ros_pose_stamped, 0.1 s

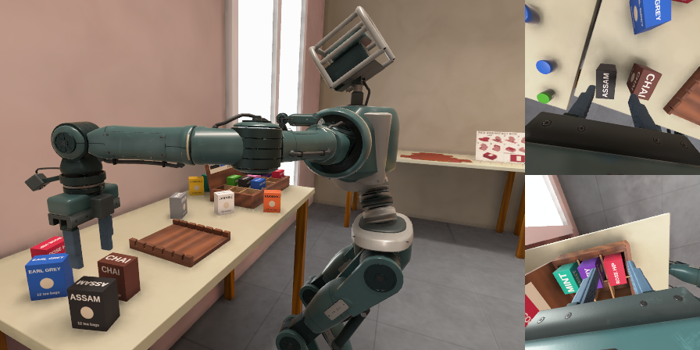R 448 -459 152, 0 -1 -100, -100 2 0, 51. L 398 652 139, 1 -1 -100, 18 -98 1, 60. Base. Camera -94 975 405, 40 -89 -22, -91 -42 2
right_pose: {position: {x: 0.4476, y: -0.4588, z: 0.1517}, orientation: {x: 0.702, y: -0.712, z: 0.003, w: 0.003}}
right_gripper: {position: 0.0509}
left_pose: {position: {x: 0.3983, y: 0.6517, z: 0.1394}, orientation: {x: 0.996, y: 0.089, z: 0.007, w: 0.005}}
left_gripper: {position: 0.0599}
base: {forward: 0.0000, left: 0.0000, turn_left: 0.000}

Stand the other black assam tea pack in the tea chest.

right_pose: {position: {x: 0.4477, y: -0.4588, z: 0.1517}, orientation: {x: 0.702, y: -0.712, z: 0.003, w: 0.003}}
left_pose: {position: {x: 0.3968, y: 0.6615, z: 0.1203}, orientation: {x: 0.989, y: 0.149, z: 0.006, w: 0.004}}
base: {forward: -0.0001, left: -0.0001, turn_left: 0.000}
